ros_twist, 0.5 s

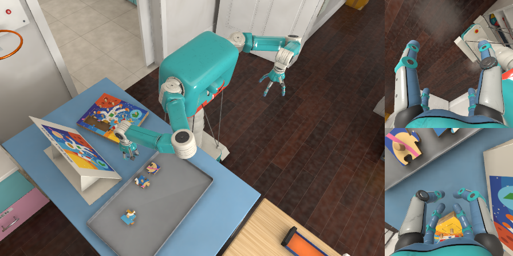R 42 -554 72, -2 0 -100, -94 -34 2, 26, tips 0 -20 123, 20 0 123, 0 20 123, -20 0 123. L 369 205 211, 0 0 -100, 0 -100 0, 126, tips 0 73 123, 73 0 123, 0 -73 123, -73 0 123. Base. Camera 676 -901 1277, -34 46 -82, 76 65 5

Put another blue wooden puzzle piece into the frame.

right_twist: {linear: {x: 0.250, y: -0.115, z: -0.004}, angular: {x: 0.00, y: -0.01, z: 0.00}}
right_gripper: {position: 0.026}
right_thumb: {thumb_x: 0.000, thumb_y: 0.000, thumb_z: 0.000}
right_index: {index_x: 0.000, index_y: 0.000, index_z: 0.000}
right_middle: {middle_x: 0.000, middle_y: 0.000, middle_z: 0.000}
right_ring: {ring_x: 0.000, ring_y: 0.000, ring_z: 0.000}
left_twist: {linear: {x: 0.001, y: 0.000, z: 0.000}, angular: {x: 0.00, y: 0.00, z: 0.00}}
left_gripper: {position: 0.126}
left_thumb: {thumb_x: 0.000, thumb_y: 0.000, thumb_z: 0.000}
left_index: {index_x: 0.000, index_y: 0.000, index_z: 0.000}
left_middle: {middle_x: 0.000, middle_y: 0.000, middle_z: 0.000}
left_ring: {ring_x: 0.000, ring_y: 0.000, ring_z: 0.000}
cmd_vel: {linear: {x: 0.000, y: 0.000}, angular: {z: 0.000}}
